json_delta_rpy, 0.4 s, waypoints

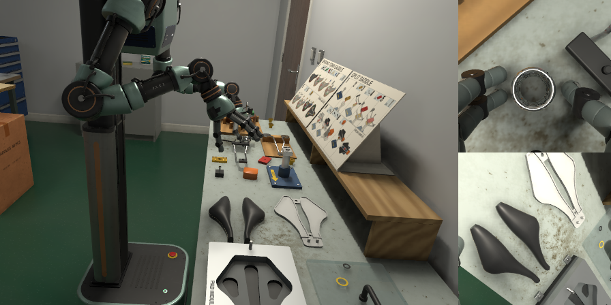R 379 -301 208, 55 -11 -83, 68 -51 52, 126, tips 0 -75 146, 12 74 147, -12 74 147. L 456 224 33, 35 -35 -87, -71 -71 -1, 49, tips 0 34 146, 12 -33 147, -12 -33 147. Base. Camera 304 -1255 557, 5 93 -38, 100 -2 9

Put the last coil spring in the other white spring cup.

{"right": {"position": {"x": -0.1, "y": 0.6, "z": 0.2}, "index": {"index_x": 0.0, "index_y": -0.1, "index_z": 0.0}, "middle": {"middle_x": 0.0, "middle_y": -0.1, "middle_z": 0.0}}, "left": {"position": {"x": 0.0, "y": 0.0, "z": 0.1}, "rotation": {"roll": -0.4, "pitch": 0.4, "yaw": 0.0}, "grip": 0.25, "thumb": {"thumb_x": 0.0, "thumb_y": -10.3, "thumb_z": 0.0}, "index": {"index_x": 0.0, "index_y": 8.3, "index_z": 0.0}, "middle": {"middle_x": 0.0, "middle_y": 9.7, "middle_z": 0.0}}, "base": {"forward": -0.6, "left": 0.7, "turn_left": 0.0}}
